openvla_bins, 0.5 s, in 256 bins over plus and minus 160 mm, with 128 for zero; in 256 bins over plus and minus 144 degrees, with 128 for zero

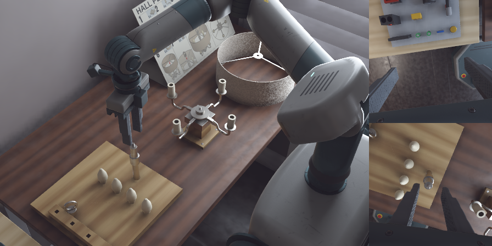R -137 28 1268, -1 70 72, 43 -64 63, 42. L -326 312 769, 0 70 72, 61 -57 56, 128. Base. Camera 1127, 0 -70 -71

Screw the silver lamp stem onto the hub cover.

128 156 151 128 128 128 84 128 128 128 128 128 128 255 128 128 128
